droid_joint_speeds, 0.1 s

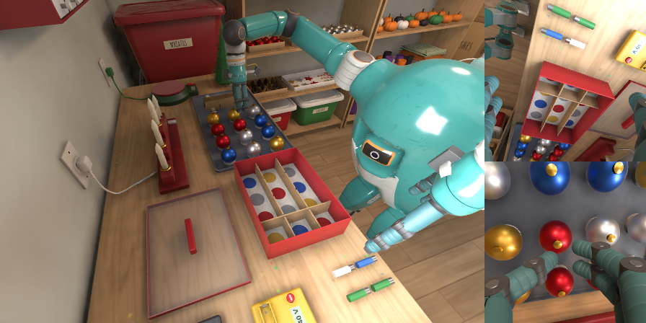R joints 119 101 -81 108 115 -88 -56, 454 -346 113, 1 16 -99, -1 99 16, 14, tips 0 -16 145, 12 15 147, -12 15 147. L joints 39 132 12 117 -36 78 57, 370 252 221, 9 -25 -97, 95 33 1, 126, tips 0 75 145, 12 -74 147, -12 -74 147. Torso joints 383. Base. Camera 655 364 534, -20 -70 -69, -95 30 -4

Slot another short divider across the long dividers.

[-0.20, 0.24, 0.02, -0.50, -0.01, -0.14, -0.75, 0.89, 0.000, 0.000, 0.000, 0.000, 0.000, 0.000, 0.000, 0.000, 0.000, 0.01, -0.01, -0.01, 0.00, 0.00, 0.00, 0.00, 0.00, 0.000, 0.000, 0.000, 0.000, 0.000, 0.000, 0.000, 0.000, 0.000, 0.000, 0.000, 0.000, 0.00]
